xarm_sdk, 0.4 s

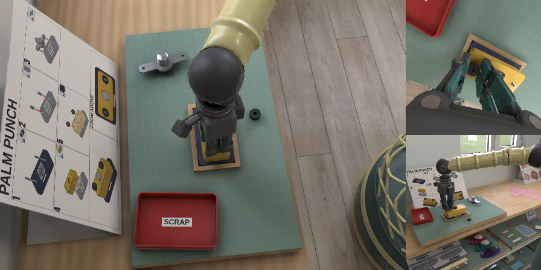R 784 88 106, 0 0 -100, 26 -97 0, 22. Camera 791 509 964, 2 -45 -89, -100 1 -3
arm.set_servo_cartesian([784.3, 88.4, 106.1, 179.8, -0.1, 15.0])
arm.set_gripper_position(166)

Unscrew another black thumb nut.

arm.set_servo_cartesian([783.5, 87.9, 105.9, 179.8, 0.3, 14.9])
arm.set_gripper_position(279)
